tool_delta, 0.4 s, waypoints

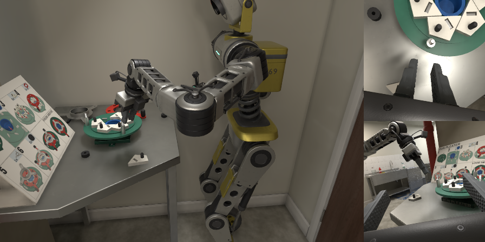R -11 376 1063, -57 -25 -78, -80 -5 60, 110. L -195 378 797, -32 91 26, 64 0 77, 21. Base. Camera 514, 0 44 90, 100 1 0

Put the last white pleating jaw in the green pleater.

R500500500 L393485537501501498500 B500500500
